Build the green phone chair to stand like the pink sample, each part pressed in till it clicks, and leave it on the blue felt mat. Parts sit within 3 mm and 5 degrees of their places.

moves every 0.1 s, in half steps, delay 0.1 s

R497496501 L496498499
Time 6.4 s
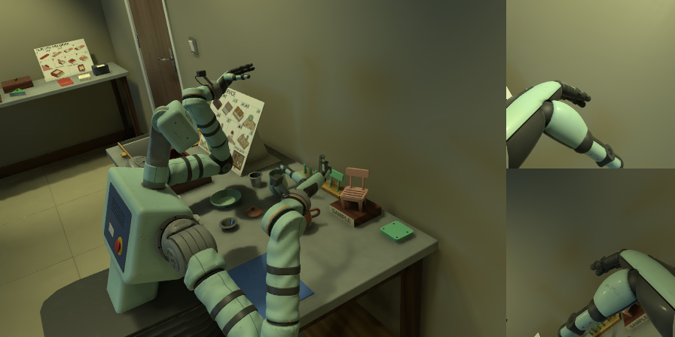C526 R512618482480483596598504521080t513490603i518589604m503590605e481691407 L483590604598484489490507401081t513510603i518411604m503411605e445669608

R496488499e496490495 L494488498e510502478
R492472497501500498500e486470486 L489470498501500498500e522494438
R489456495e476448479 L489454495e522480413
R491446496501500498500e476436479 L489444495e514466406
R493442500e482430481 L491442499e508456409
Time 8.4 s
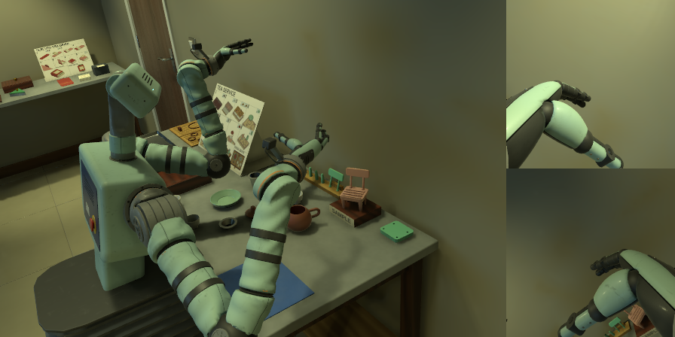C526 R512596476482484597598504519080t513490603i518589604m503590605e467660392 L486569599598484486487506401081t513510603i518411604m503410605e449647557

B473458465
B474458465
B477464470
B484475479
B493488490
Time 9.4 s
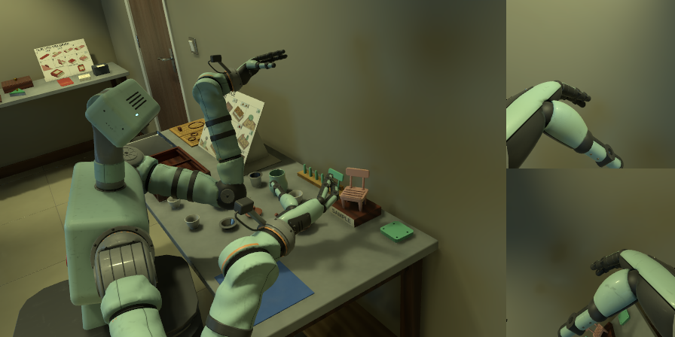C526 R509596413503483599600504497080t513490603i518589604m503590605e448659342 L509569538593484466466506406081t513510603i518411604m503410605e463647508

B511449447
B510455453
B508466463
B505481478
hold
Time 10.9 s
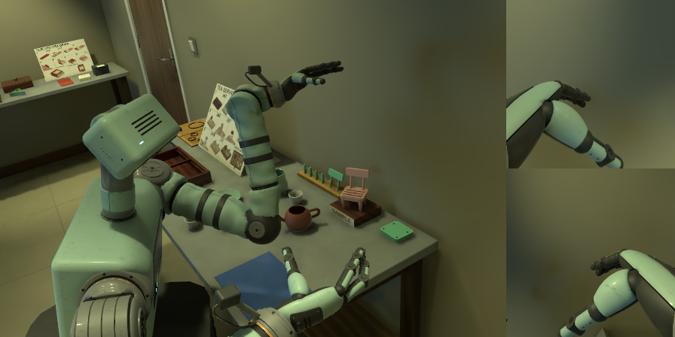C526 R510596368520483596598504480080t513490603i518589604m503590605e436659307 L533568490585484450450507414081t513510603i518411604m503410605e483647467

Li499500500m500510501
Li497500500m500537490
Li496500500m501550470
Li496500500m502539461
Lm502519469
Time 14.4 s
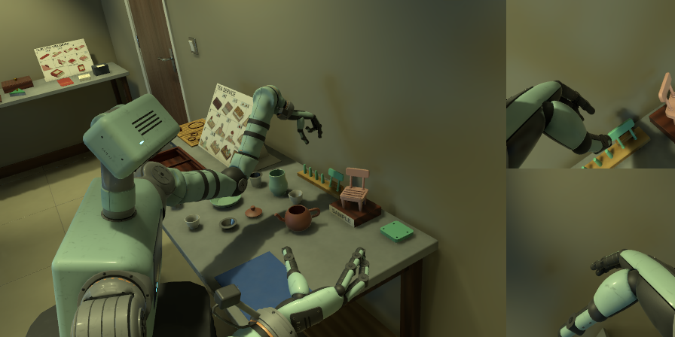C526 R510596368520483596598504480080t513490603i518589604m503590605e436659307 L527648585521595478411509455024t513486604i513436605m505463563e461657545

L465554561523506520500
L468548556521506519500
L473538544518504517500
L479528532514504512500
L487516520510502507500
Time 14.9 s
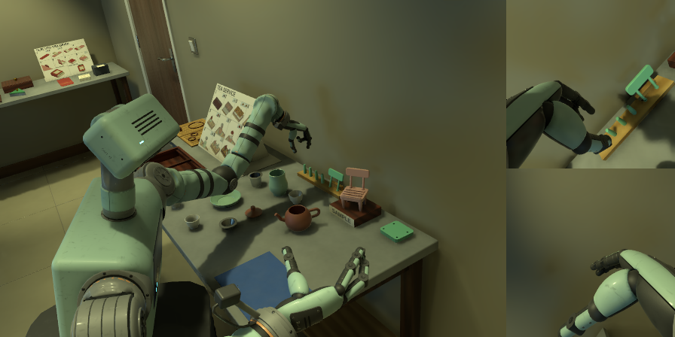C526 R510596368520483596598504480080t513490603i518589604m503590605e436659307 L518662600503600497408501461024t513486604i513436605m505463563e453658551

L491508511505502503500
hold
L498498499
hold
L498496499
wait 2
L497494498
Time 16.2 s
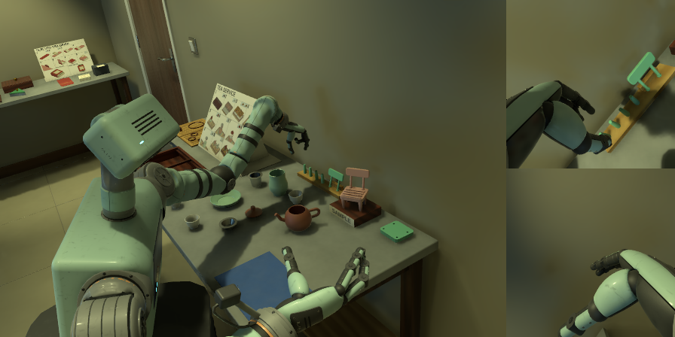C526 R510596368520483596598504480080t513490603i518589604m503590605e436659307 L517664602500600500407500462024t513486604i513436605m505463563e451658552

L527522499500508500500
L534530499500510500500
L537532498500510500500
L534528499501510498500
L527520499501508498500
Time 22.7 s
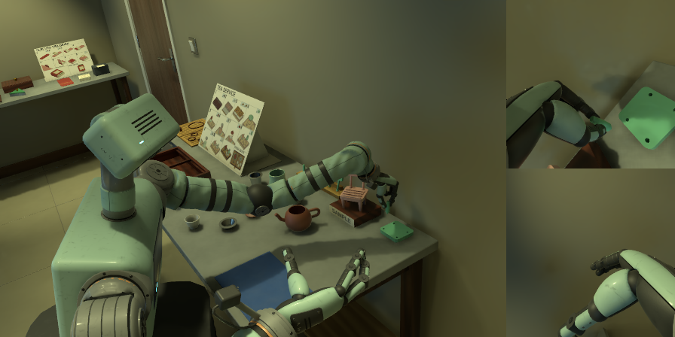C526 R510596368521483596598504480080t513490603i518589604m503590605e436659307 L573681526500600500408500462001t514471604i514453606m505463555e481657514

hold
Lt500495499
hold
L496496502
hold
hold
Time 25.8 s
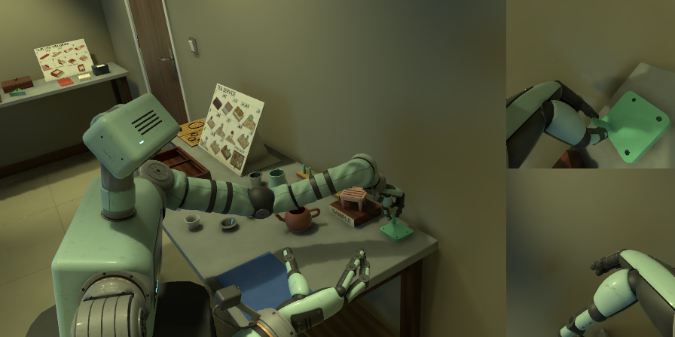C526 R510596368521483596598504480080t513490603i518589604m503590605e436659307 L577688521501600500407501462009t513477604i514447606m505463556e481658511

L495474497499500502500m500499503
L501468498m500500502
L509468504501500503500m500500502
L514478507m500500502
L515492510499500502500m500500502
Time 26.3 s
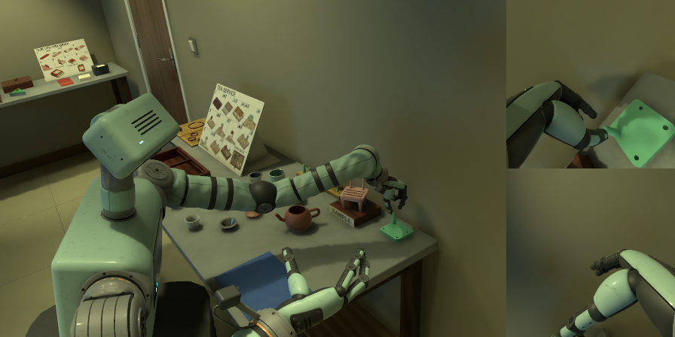C526 R510596368521483596598504480080t513490603i518589604m503590605e436659307 L578682521499600500407499462011t513477604i513444605m505463560e483653511

L507502507
L501508503
L497512501500500500500
L496512502
L494514501
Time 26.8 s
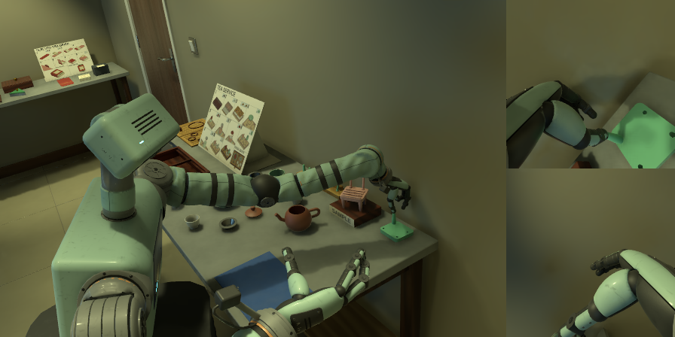C526 R510596368521483596598504480080t513490603i518589604m503590605e436659307 L580683522499600500408499462010t513477604i513444605m505463562e486648510

L496520502
Lt500502501
Lt500504501
Lt500506502
L496516502t500509502
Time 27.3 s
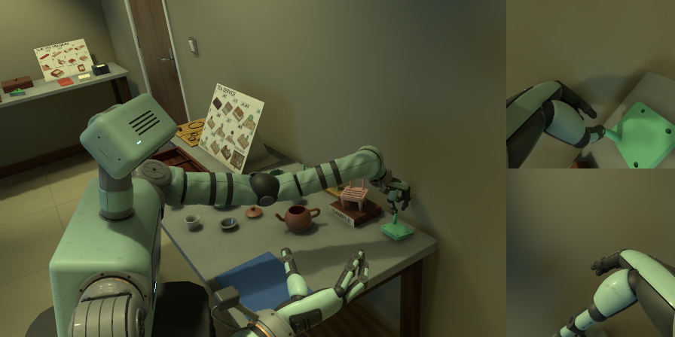C526 R510596367520482596598504480080t513490603i518589604m503590605e436659307 L580684522499600500407499462004t513471603i513444605m505463562e486647510

Lt500511503
L494514501t500515503i500498500
L494504501t500523502i500492500
L494492501t500527501i499491500
L492482502t501523500i500493500
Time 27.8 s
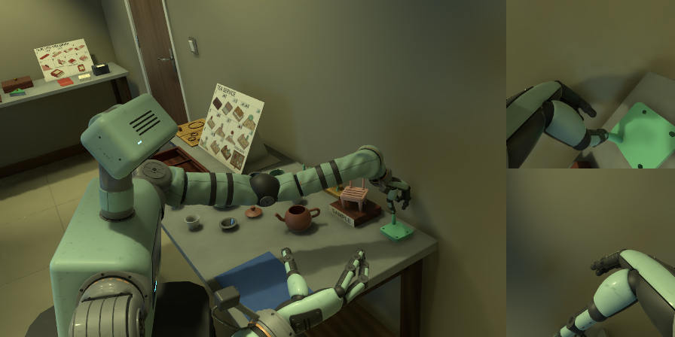C526 R510596367521483596598504480080t513490603i518589604m503590605e436659307 L580684522498600500407498462018t513482605i513440605m505463562e486648510

L488468499t500504500i500497500
L483460496501500498500t500493500
L482456495501500498500t499490500
L484450499t500493500
L482440505
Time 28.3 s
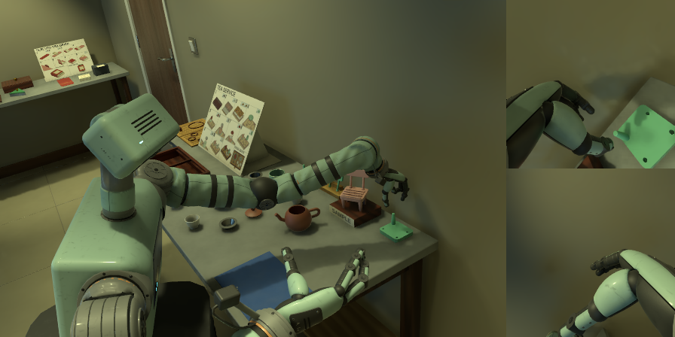C526 R510596368520483596598504480080t513490603i518589604m503590605e436659307 L577675521499600500407499462027t513489605i513435605m505463562e485651510

L468426515500498500500t500498500e500496514
L452418526e495502518
L436430542500496500500
L424450550499492502500
L417474560499490502500
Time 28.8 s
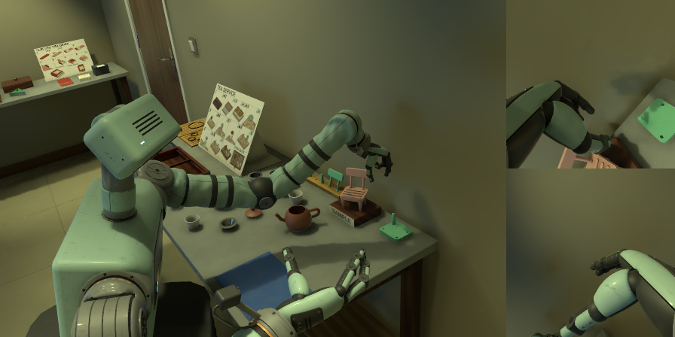C526 R510596368520483596598504480080t513490603i518589604m503590605e436659307 L566656528501600500409501460024t513486605i513435605m505463562e483652514

L416490564501490503500
L417498567501490503500
L419498571501490503500
L427498577501490503500
L435500584499490502500
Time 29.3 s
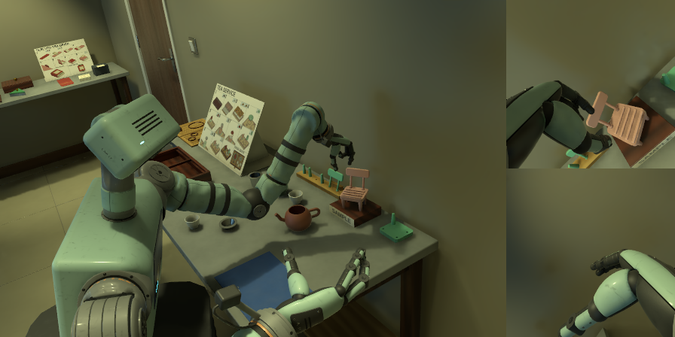C526 R510596368520483596598504480080t513490603i518589604m503590605e436659307 L543654546501600500413501451024t513486605i513435605m505463562e476663518

L451504592499492502500e472502553
L466508598502492501500
L478524598502492501500
L487538595500492500500
L495548590500492500500
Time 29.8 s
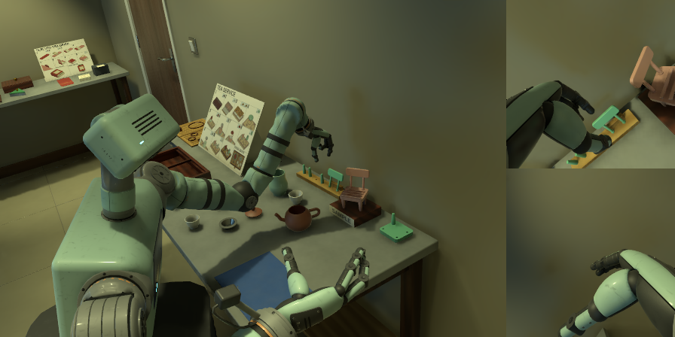C526 R510596368520483596598504480080t513490603i518589604m503590605e436659307 L533658572500600500417500445024t513486605i513435605m505463562e468664532

L501556585501492498500
L503554572
L502544559501496498500
L502534544
L502522530501498498500
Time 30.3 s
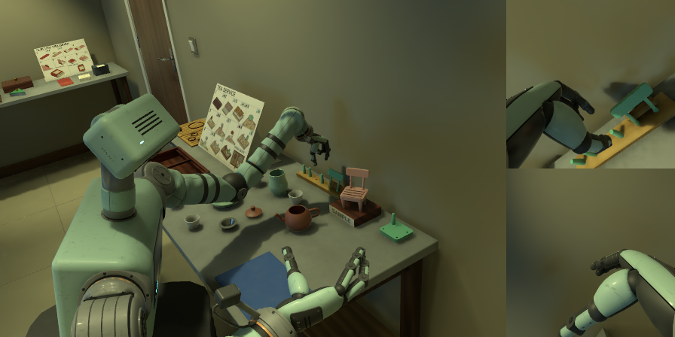C526 R510596368521483596598504480080t513490603i518589604m503590605e436659307 L534672592499600499420499440024t513486605i513435605m505463562e461661543

L500512514
hold
hold
hold
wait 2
L499496497
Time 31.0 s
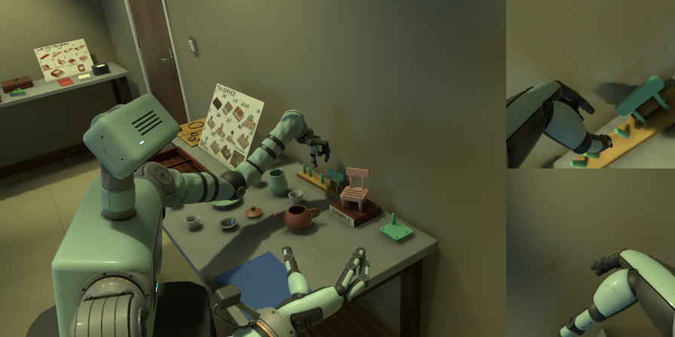C526 R510596368520483596598504480080t513490603i518589604m503590605e436659307 L534675595500600500420500440024t513486605i513435605m505463562e460660544

hold
hold
L497512498t500499500i500501500
L495528497503498499500t500495500i500505500
L494538498
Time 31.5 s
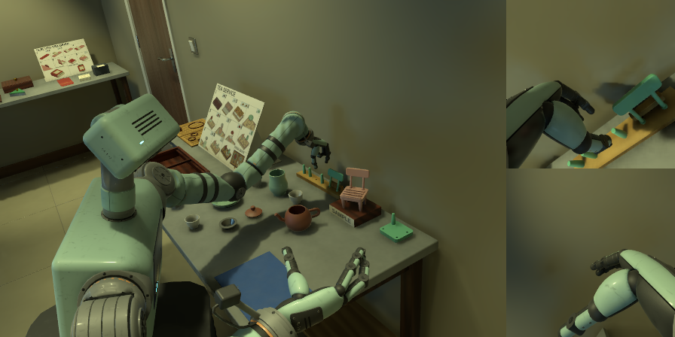C526 R510596368520483596598504480080t513490603i518589604m503590605e436659307 L534677595500600500420500440024t513486605i513436605m505463562e459661544

L494542498t500495500i500505500
L497538498t500496500i500505500
L498530499t500496500
L498522499t500496500i500504500
L498514499t500495500i500505500
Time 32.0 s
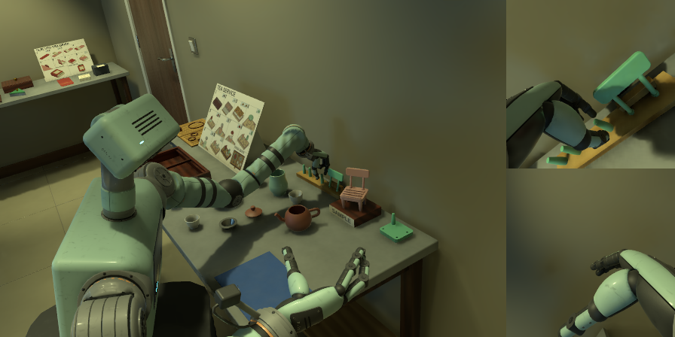C526 R510596368521483596598504480080t513490603i518589604m503590605e436659307 L534688594500600501421500439013t513479605i513443605m505463562e456666543

Lt500495500
Lt500495500i500505500
Lt499495500i500505500
Lt499495500i500505500
Lt500495500i501505500
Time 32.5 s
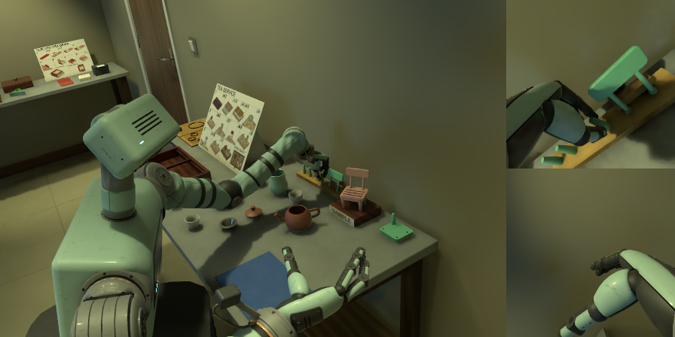C526 R510596368521483596598504480080t513490603i518589604m503590605e436659307 L534689594500600501421501439003t513472605i513450605m505463562e456667543

Lt500498500
L497498501t501495498i501505498
Lt501494497i501506497m500500497
Lt501491497i501507497
Li501507498
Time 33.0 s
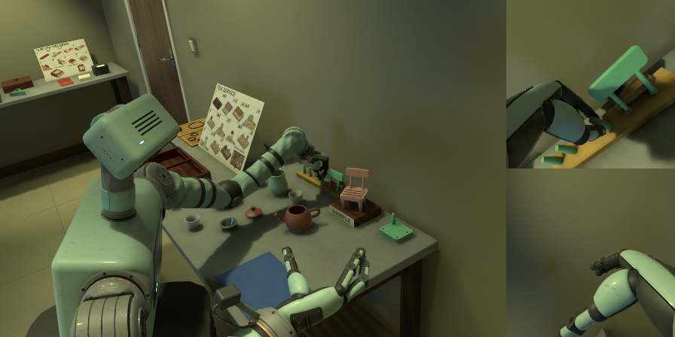C526 R510596368521483596598504480080t513490603i518589604m503590605e436659307 L534689594500600501421501439001t513471604i514452605m505463561e456667543

L498492499m500500497
L497482498t500493498i501508498
L497468498
L498452499m500500497
L497434498
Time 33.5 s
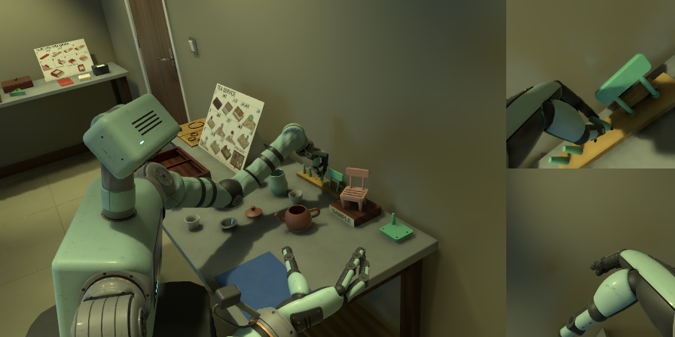C526 R510596368521483596598504480080t513490603i518589604m503590605e436659307 L534685594500600501421501439000t513470604i513452606m505463557e456666543

L496416495
L496402495
L497396493
L496394485500498500500
L494398469
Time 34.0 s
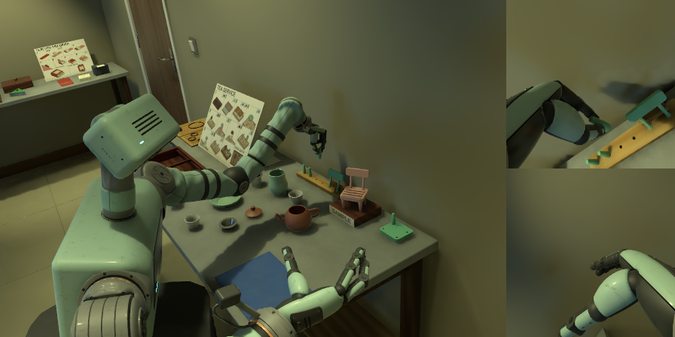C526 R510596368521483596598504480080t513490603i518589604m503590605e436659307 L533660593500600501421501439000t513470604i513452606m506463555e462657544

L494416448499494502500
L496440423499486502500
L498462405499482502500
L497482397499482502500
L499494393499482502500
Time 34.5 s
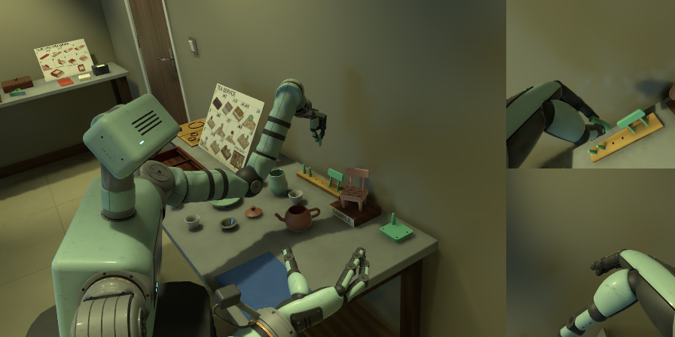C526 R510596368521483596598504480080t513490603i518589604m503590605e436659307 L533643574500600501428501431000t513470604i513452606m506463555e473653534

L503498394499482502500
L515498395499482502500e527510417
L529500399499482502500e522500428
L543500406497482501500e520490437
L556500415497482501500
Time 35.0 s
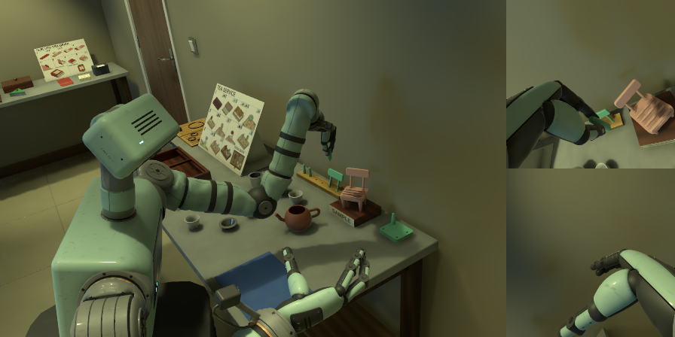C526 R510596368521483596598504480080t513490603i518589604m503590605e436659307 L538643545500600501441501419000t513470604i513452606m506463555e482657510

L566498422499484502500
L570498427500484500500
L570506431498482499500
L570522434498482499500
L561546444499486497500
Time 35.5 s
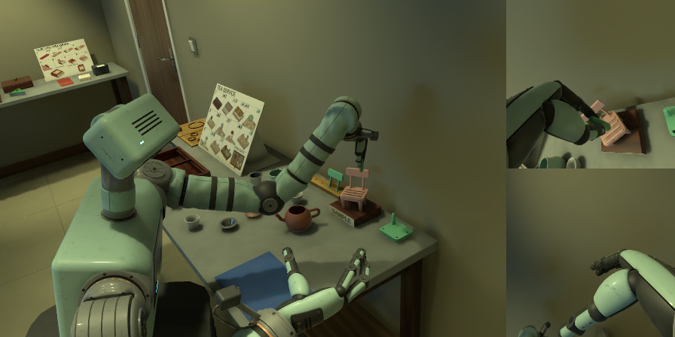C526 R510596368521483596598504480080t513490603i518589604m503590605e436659307 L557645524499600500456499410000t513470604i513452606m506463555e488647498

L545572461499492497500
L527590477e492524509
L513600492
L506596499
L502580501
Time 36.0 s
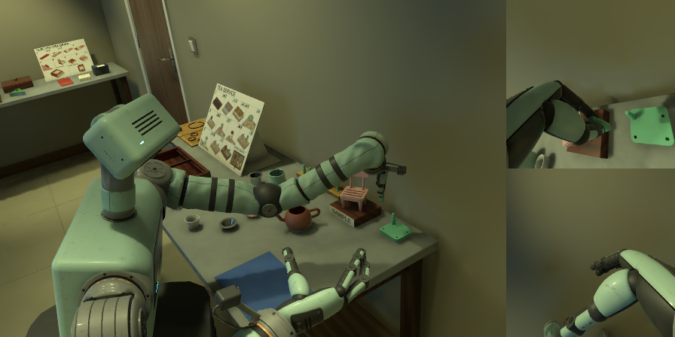C526 R510596368521483596598504480080t513490603i518589604m503590605e436659307 L567667516499600500461500408000t513470604i513452606m506463555e488648497

L500560500
L497542501
L497524501
hold
L496500502
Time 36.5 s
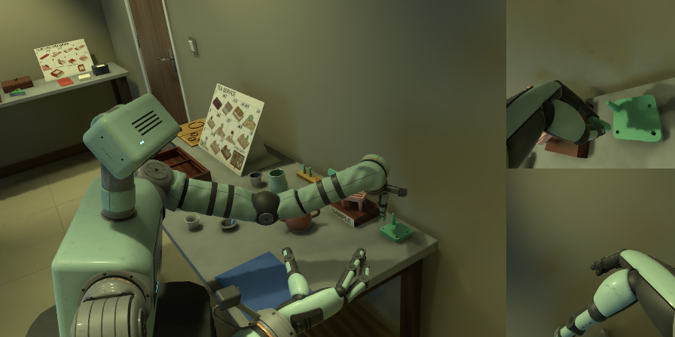C526 R510596368521483596598504480080t513490603i518589604m503590605e436659307 L568681515500600500461500408000t513470604i513452606m506463555e485654498

hold
hold
Lt501493498
hold
L496496502
L495496504500498500500
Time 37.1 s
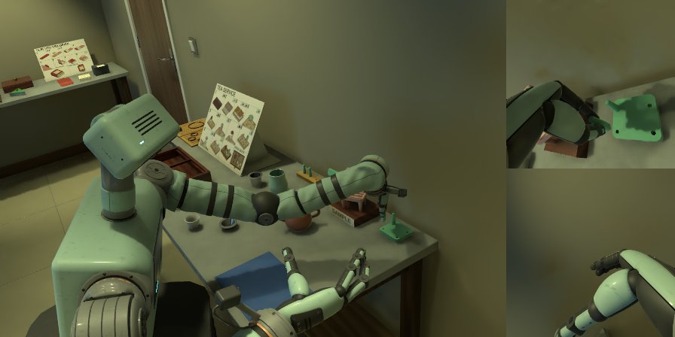C526 R510596368521483596598504480080t513490603i518589604m503590605e436659307 L568681516500600500461500408000t513470604i513452606m506463555e485655498

hold
hold
hold
L497508501502500497500
L497518501505500496500
L496518502505500496500
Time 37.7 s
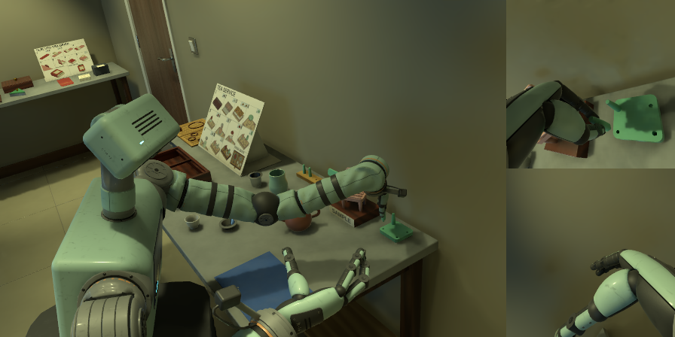C526 R510596368521483596598504480080t513490603i518589604m503590605e436659307 L567682516501600501462501408000t513470604i513452606m506463555e485656498

L494514501503500495500
L494512501
L496512502
L497508501
L497506501
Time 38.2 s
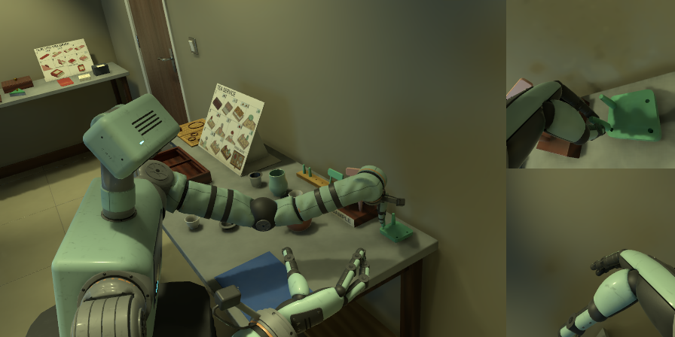C526 R510596368521483596598504480080t513490603i518589604m503590605e436659307 L567687516503600503462504408000t513470604i513452606m506463555e483659498

L497506501
L496504502
hold
hold
L497498501
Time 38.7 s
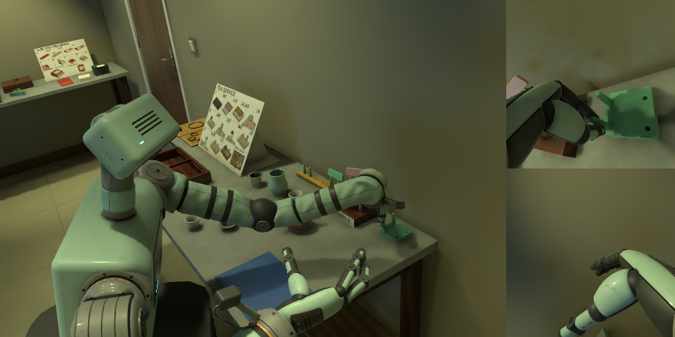C526 R510596368521483596598504480080t513490603i518589604m503590605e436659307 L567689516503600503462504408000t513470604i513452606m506463555e482660498

hold
Lt501495499i501506498
L499498502t500498500i500502500
L499500502t500501500i500499500
L496500502i500498500
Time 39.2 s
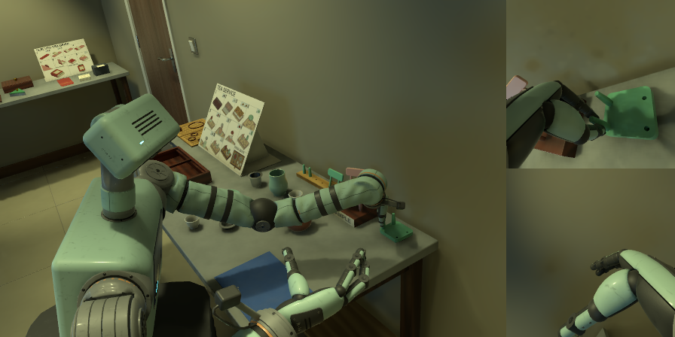C526 R510596368521483596598504480080t513490603i518589604m503590605e436659307 L567689516503600503462504408001t513471605i513452606m506463555e483660498

Lt500502500i500498500
Lt500502500i499497500
L497494501t500506500i499494500m500500501
L497490501m500501503
L497488501t500503500m500502504
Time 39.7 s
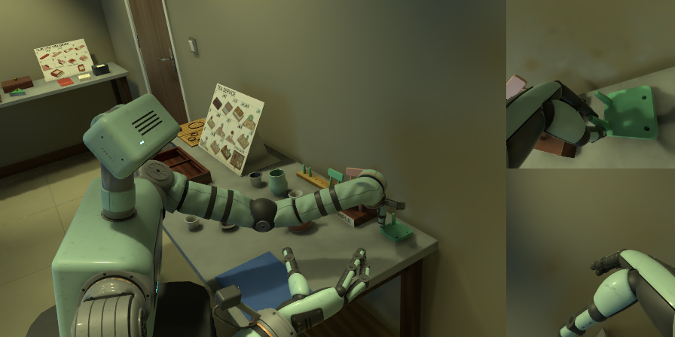C526 R510596368521483596598504480080t513490603i518589604m503590605e436659307 L567689516503600503462504408006t512474605i513448606m506463555e482660498

L497480501498500503500m500502504
L499472502494500506500m500501503
L501468506491500506500
L502468511491500503500
L504480519491500503500m500499501
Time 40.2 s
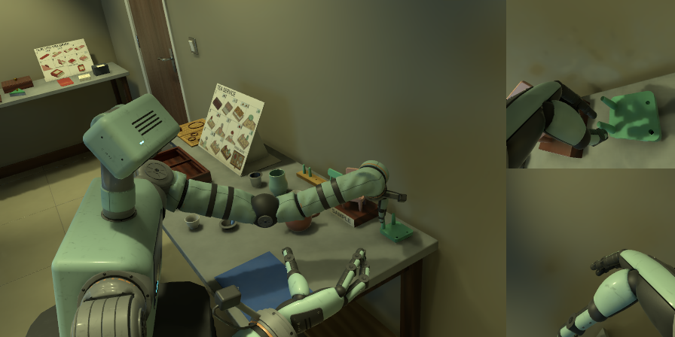C526 R510596368521483596598504480080t513490603i518589604m503590605e436659307 L568684516500600499462499408010t512477605i512444606m506465560e485655498

L506494523489500505500
L502504516492500502500
L497508508m500499501
L497510501
L497512501m500499501
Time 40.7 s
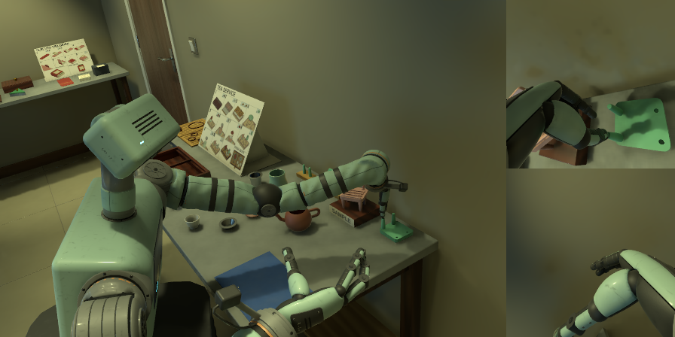C526 R510596368521483596598504480080t513490603i518589604m503590605e436659307 L569683520497600492462492408010t512477605i512444606m506464561e487650500

L496514502
L496520502
hold
L498518503
hold
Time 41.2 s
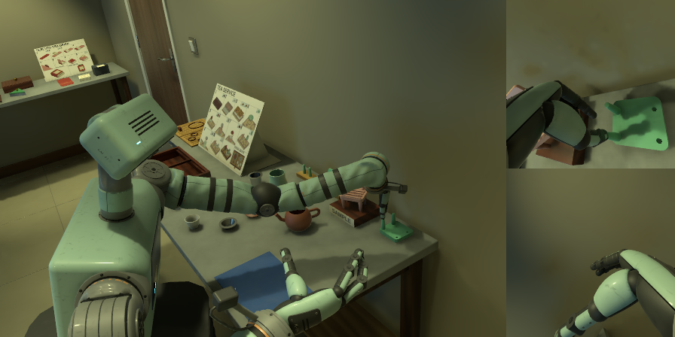C526 R510596367520482596598504480080t513490603i518589604m503590605e436659307 L569684519498600492462492408011t512478605i512444606m506463562e487650500

hold
L496506502t501501500i501499500
L496492502t501507500i501493500
L495478497504500501500t500510499i500492499
L492466490507500497500t500509500
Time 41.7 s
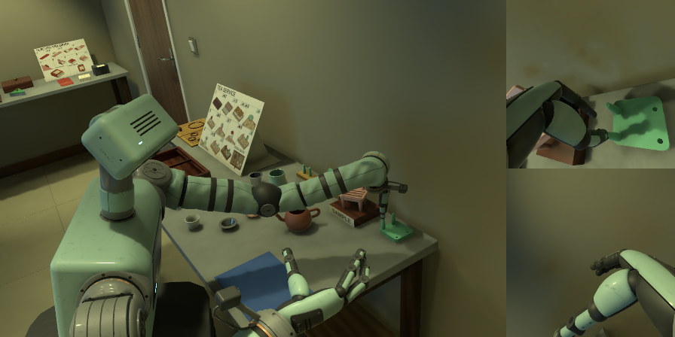C526 R510596368521483596598504480080t513490603i518589604m503590605e436659307 L569684520497600491462491408013t513479605i513442606m506463562e487650500

L489458488508500496500t500504500
L489454491507500497500e501494498
L490446501503502499500t500499500
L491434513500504500500
L487420527500504500500
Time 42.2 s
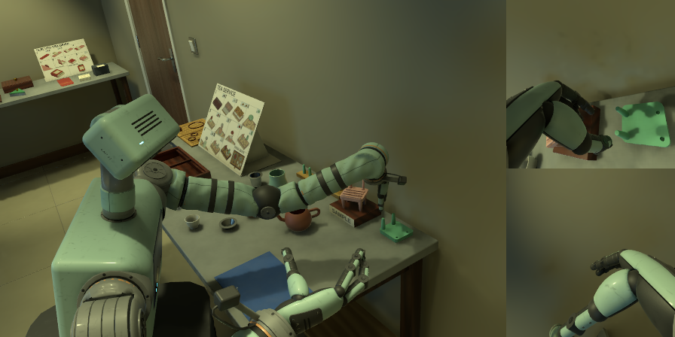C526 R510596367520482596598504480080t513490603i518589604m503590605e436659307 L568673518499600497461497408025t513487604i513436605m506463562e487650499

L478412541500506500500
L470424557500510500500
L464444572502516501500
L458468585503522499500
L455486593501526498500e475528570
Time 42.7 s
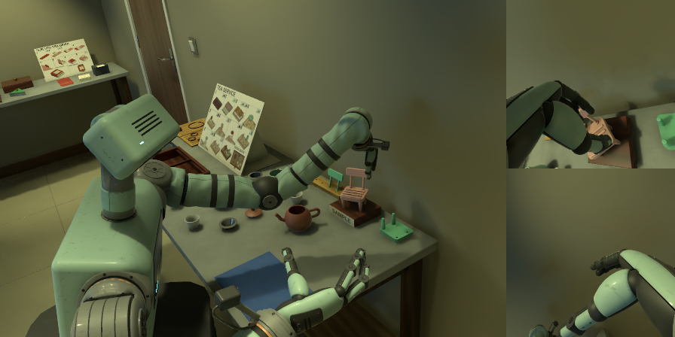C526 R510596367520482596598504480080t513490603i518589604m503590605e436659307 L562653530499600497453497412024t513486604i513436605m506463562e487647505

L455494597500526500500
L452498598502524501500
L453498596501522498500
L453498596501522498500
L453500596500524500500
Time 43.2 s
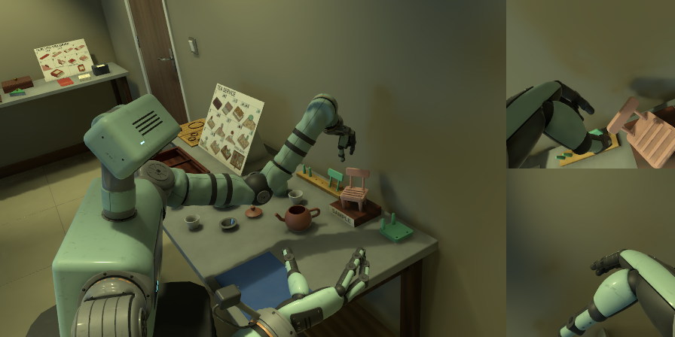C526 R510596368520483596598504480080t513490603i518589604m503590605e436659307 L549651557500600498433499426024t513486604i513436605m506463562e479654523

L453502596500524500500
L454508594501526498500e453494567
L455518593503526499500e450494565
L456532588501522498500
L459544583501518498500
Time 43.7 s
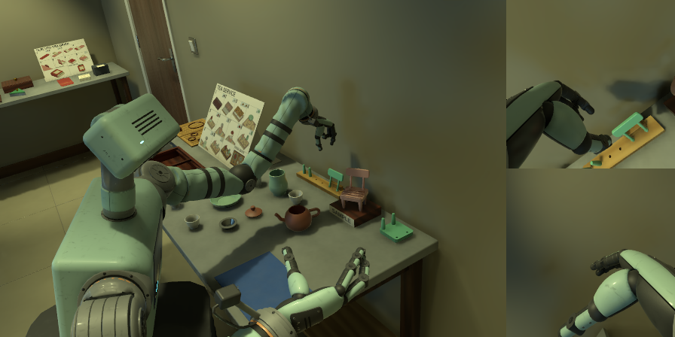C526 R510596368520483596598504480080t513490603i518589604m503590605e436659307 L537654583500600499417499444024t513486604i513436605m506463562e467653541

L462554578501516498500
L465562570501514498500
L470558559501512498500
L476546547503512499500
L482532534503508499500
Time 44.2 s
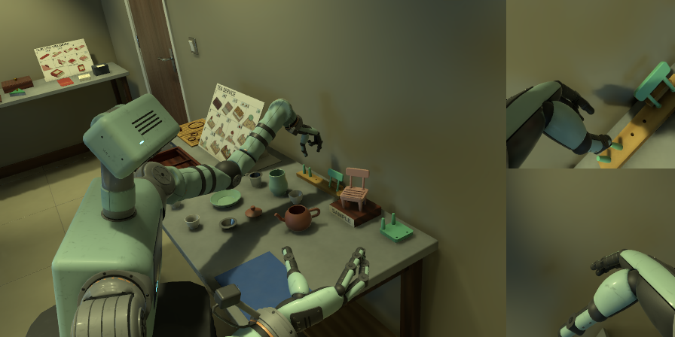C526 R510596368520483596598504480080t513490603i518589604m503590605e436659307 L527669604500600499409500458024t513486604i513436605m506463562e456653551

L487522520500504500500
L492510509500502500500
L496500502
hold
hold
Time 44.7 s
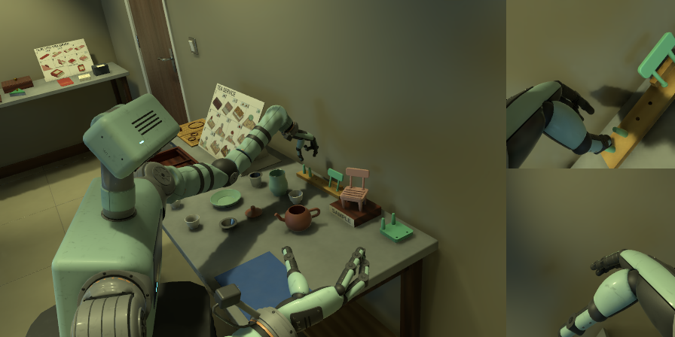C526 R510596368520483596598504480080t513490603i518589604m503590605e436659307 L525675610501600500408500462024t513486604i513436605m506463562e454652553

hold
hold
L499498497
L499498494
L498496496
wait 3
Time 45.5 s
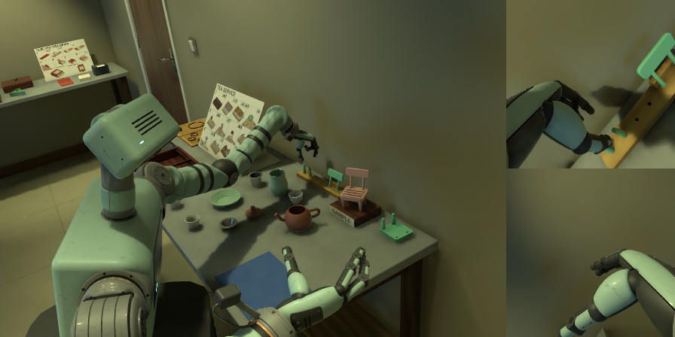C526 R510596368520483596598504480080t513490603i518589604m503590605e436659307 L525675609500600500408500462024t513486604i513436605m506463562e454653553

L498512499t500495500i500504500
L497526501
L497536501500502500500i500504500
L498540499t500496500i500504500
L497536498t500496500i500504500
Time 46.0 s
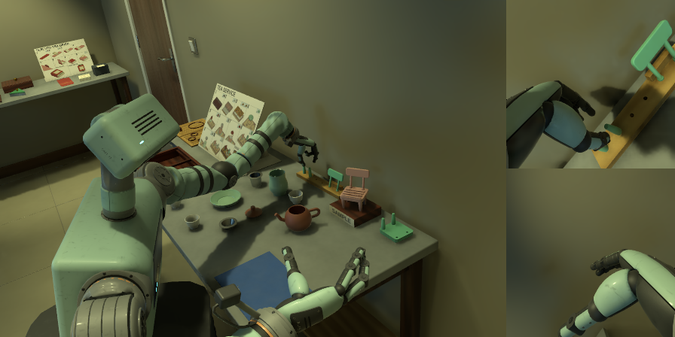C526 R510596368521483596598504480080t513490603i518589604m503590605e436659307 L525682609500600500407500463018t513482604i513440605m506463562e453654552

L497528498
L498520499t499496500i500504500
L498514499t499496500i500504500
Lt500496500
Lt500496500i500504500
